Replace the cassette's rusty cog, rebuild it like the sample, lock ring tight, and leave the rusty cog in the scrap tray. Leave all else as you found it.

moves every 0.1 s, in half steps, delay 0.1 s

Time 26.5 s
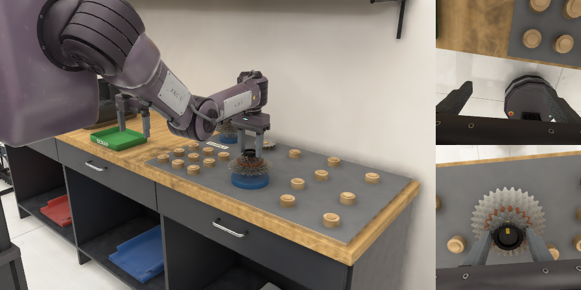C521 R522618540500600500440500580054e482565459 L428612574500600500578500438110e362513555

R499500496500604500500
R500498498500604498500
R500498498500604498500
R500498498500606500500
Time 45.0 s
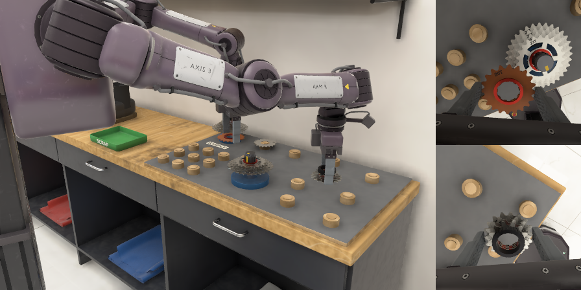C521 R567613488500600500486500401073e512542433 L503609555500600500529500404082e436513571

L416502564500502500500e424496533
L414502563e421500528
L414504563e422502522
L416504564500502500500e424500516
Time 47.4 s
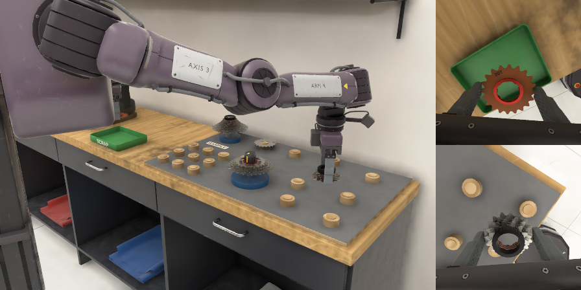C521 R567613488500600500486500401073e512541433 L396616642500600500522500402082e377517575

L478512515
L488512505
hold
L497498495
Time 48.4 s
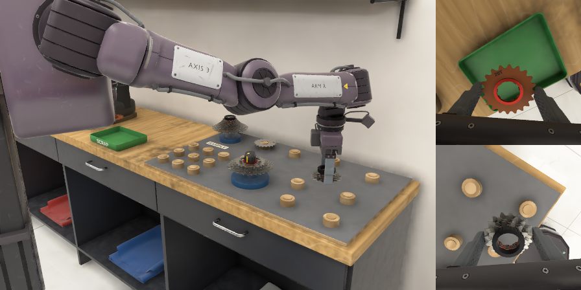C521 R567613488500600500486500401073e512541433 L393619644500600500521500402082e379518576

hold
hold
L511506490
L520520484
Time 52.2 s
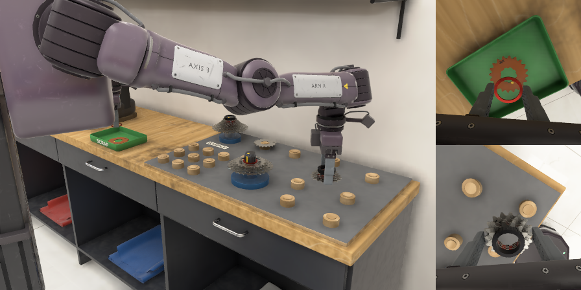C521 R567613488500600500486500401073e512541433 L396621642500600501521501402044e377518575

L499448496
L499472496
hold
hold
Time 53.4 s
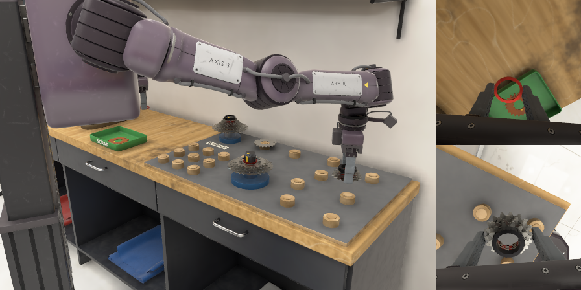C521 R585614490500600500476500403073e524541440 L430612661499600499511499401044e403517595

B525513482
B514507489
hold
hold
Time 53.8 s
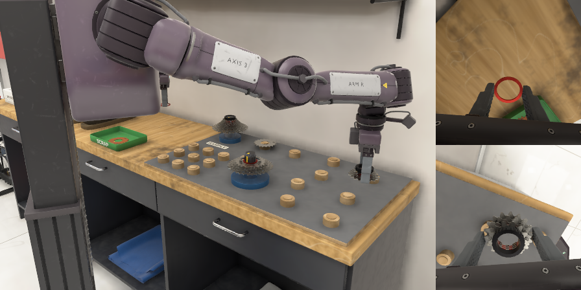C521 R592614489500600500472500404073e529542442 L443612666500600500508500400044e412517601

hold
hold
hold
hold
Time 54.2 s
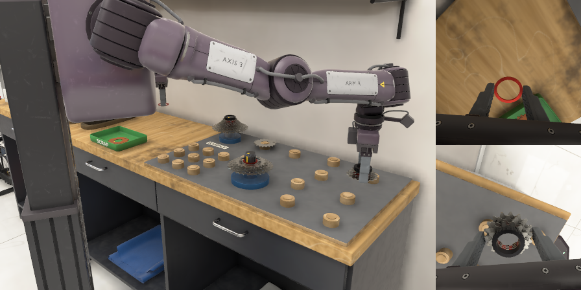C521 R591614489500600500472500404073e529541442 L442612665500600500508500400044e413517601

hold
hold
hold
hold
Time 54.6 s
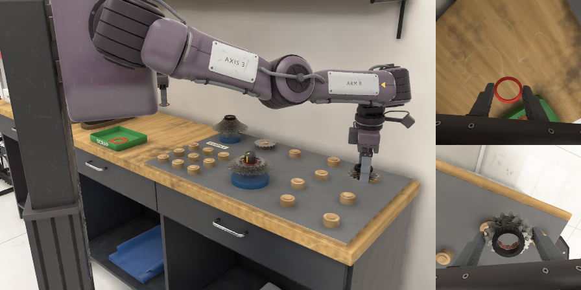C521 R591613489500600500472500404073e529542442 L442611665500600500508500400044e413517601

L520498484500506500500
L546498472500510500500
L570496460500516500500
L585496449500520500500
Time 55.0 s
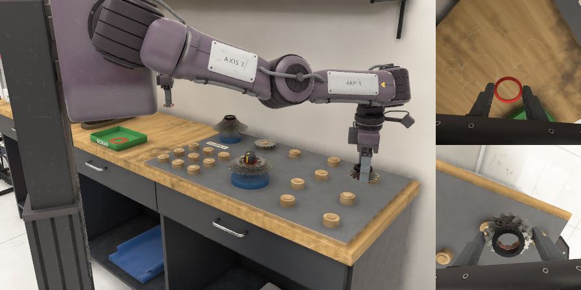C521 R591613489500600500472500404073e529541442 L452611660500600500500500400044e413517601

L590498444500522500500
L592498444500522500500
L592498444500522500500
L592498444500522498500
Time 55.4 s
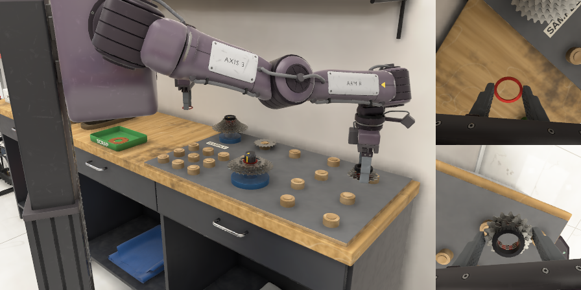C521 R591613489500600500472500404073e529541442 L475611647500600500481500402044e420517602

L592498444500522498500
L592496446500520500500
L592496446500520500500e574494500
L592498444500522500500e580496495
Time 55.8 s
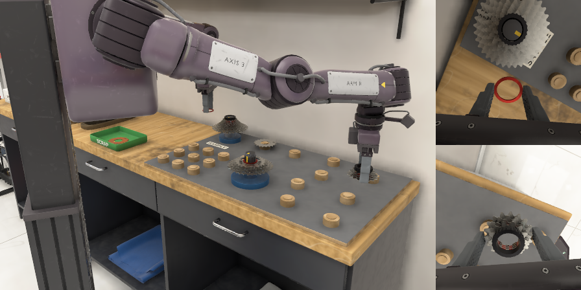C521 R591613489500600500472500404073e529542442 L494612637500600500467500406044e432517603

L592496446500522500500
L590498446500522500500
L592498446500522498500
L592498444500522498500
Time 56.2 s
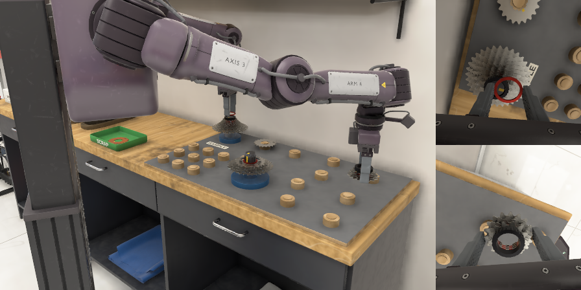C521 R591613489500600500472500404073e529542442 L515612625500600500451500413044e449517600

L592496444500522500500
L590498446500522500500
L580506452500520498500
L566514459500518498500
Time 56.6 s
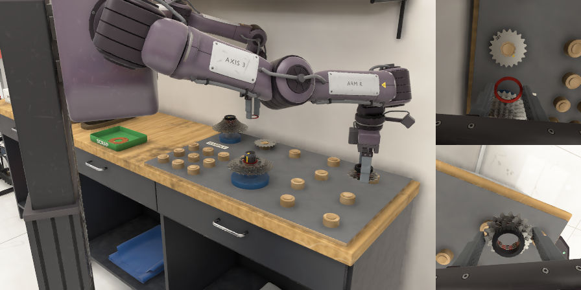C521 R591614489500600500472500404073e529542442 L537613613500600500436500423044e468519592

L542526473
L520538484502504500500
L506542493
L497538495
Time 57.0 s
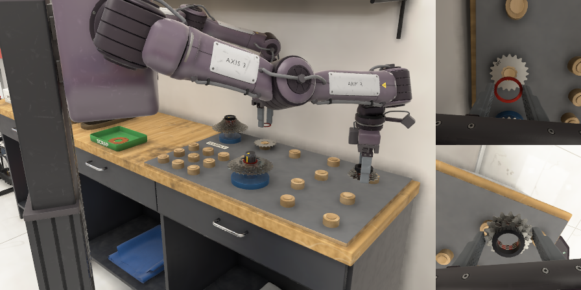C521 R591613489500600500472500404073e529542442 L542622610500600500433500425044e477524585

L495520495
L497504495
hold
hold
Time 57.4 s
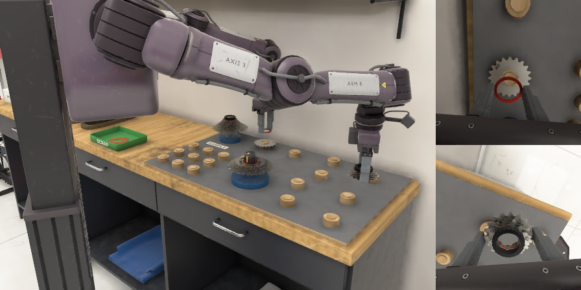C521 R591613489500600500472500404073e529542442 L542624610500600500433500425044e477526584

L495496497
hold
L495506495
L496524493
L496536493
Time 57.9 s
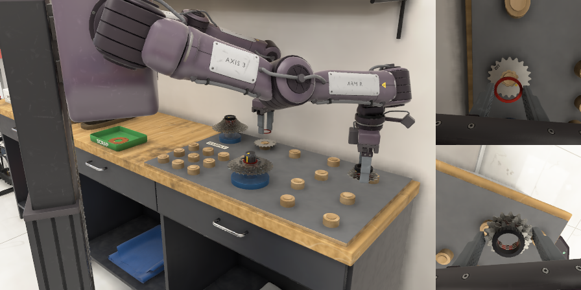C521 R591613489500600500472500404073e529542442 L542628610500600500433500425044e478527583

L498538493500502500500
L497534495
L497522495500500498500
L495510495500500498540
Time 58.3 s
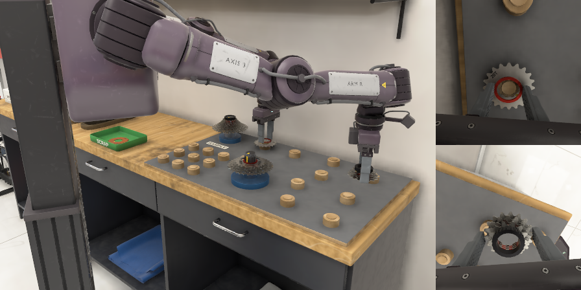C521 R591614489500600500472500404073e529542442 L542634609500600500433500426044e481533579

L493502496500500500540
L493498496500500500540
L493496494500500500540
L495496495500500500532
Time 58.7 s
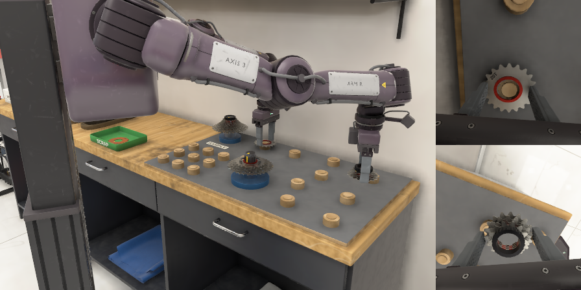C521 R591613489500600500472500404073e529542442 L542635609500600500433500426085e481533578

hold
hold
hold
L493498494
L493502496
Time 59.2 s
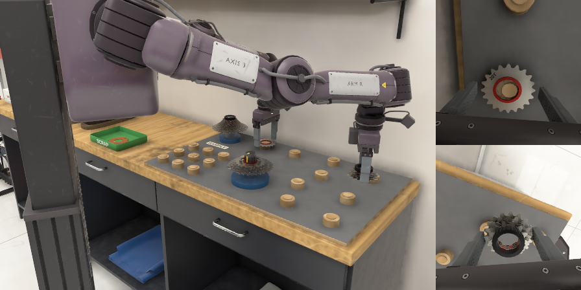C521 R591613489500600500472500404073e529542442 L542635610500600500433500426095e482534578

L493502496500500500475
hold
hold
hold
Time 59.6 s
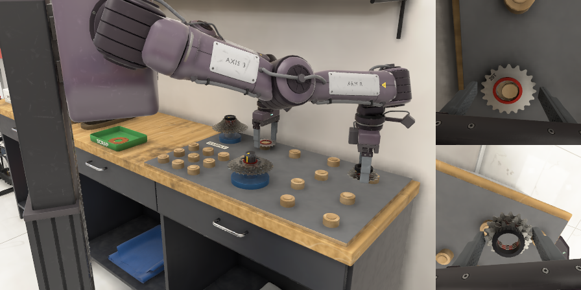C521 R591613489500600500472500404073e529542442 L542636610500600500433499426082e482534577

hold
hold
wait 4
L489494493
L487494493
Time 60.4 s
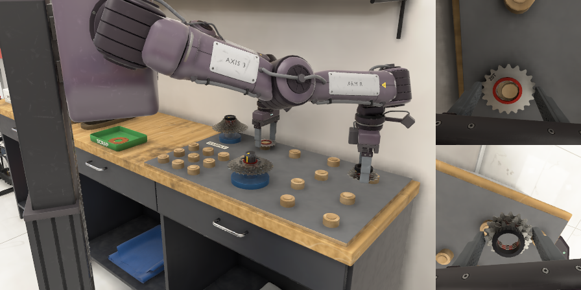C521 R591614489500600500472500404073e529542442 L542636610500600500433499426082e481534578

hold
hold
hold
L495496495502500500510
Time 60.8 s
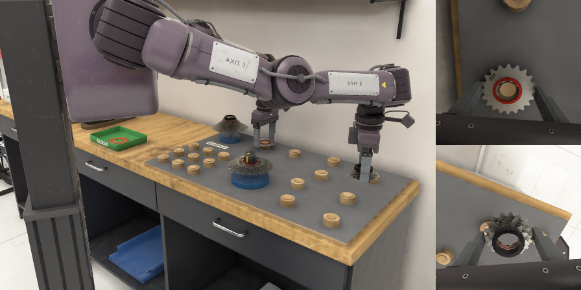C521 R591613489500600500472500404073e529542442 L541636610500600499433499426082e481534579

L495496495500500498506
L493494494500500498500
hold
L495496495
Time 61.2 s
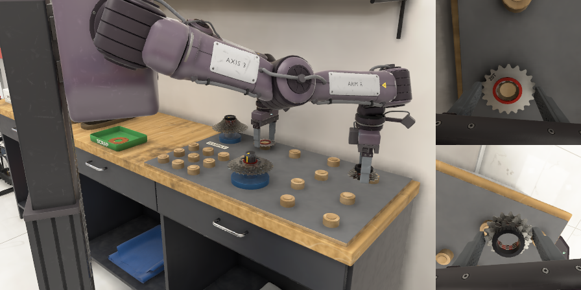C521 R591613489500600500472500404073e529542442 L541636609500600500433500426092e479533580

hold
hold
L493494494
L493492496
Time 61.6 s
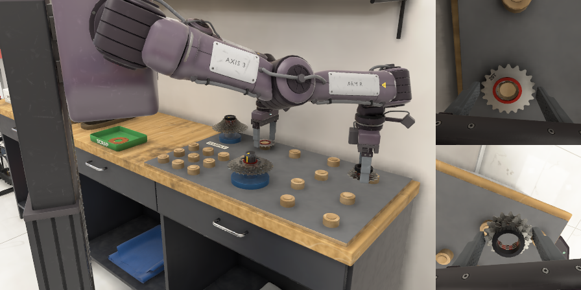C521 R591614489500600500472500404073e529542442 L541636609500600500433500426088e479533580

L495492497
hold
L495496495500500500460
L495496495500500500460
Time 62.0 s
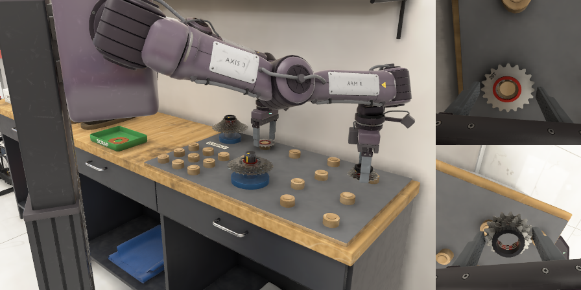C521 R591613489500600500472500404073e529542442 L541635609500600500433500426088e479533580

L495496497500500500460
hold
L495498495500500500460
L495498495500500500471
hold
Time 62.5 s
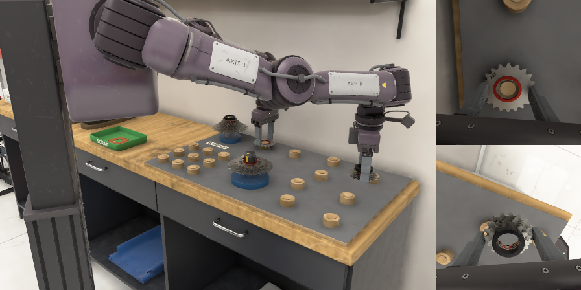C521 R591613489500600500472500404073e529542442 L541635609500600500433500426049e480533580

hold
L493496494500500500540
L493496494500500500540
L495496497500500500540
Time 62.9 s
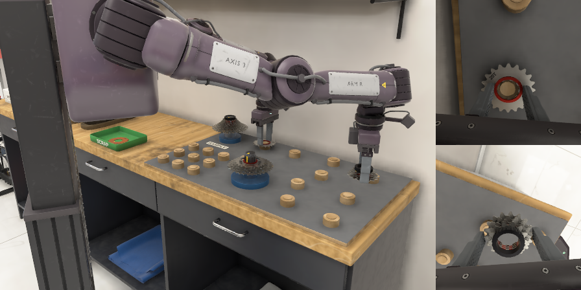C521 R591613489500600500472500404073e529542442 L541635609500600500433500426044e479533580

L495496497500500500540
L495496495502500500540
L495496495502500500528
hold
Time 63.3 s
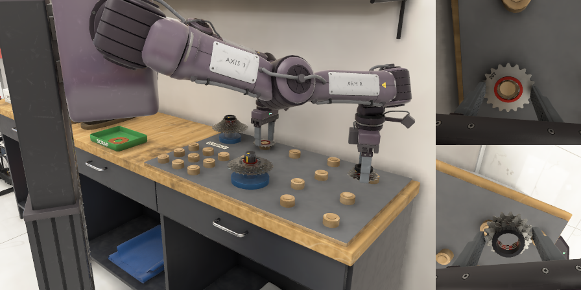C521 R591613489500600500472500404073e529542442 L541635609500600500433500426090e480533580

hold
hold
L495500495
L495504495500500500480
hold
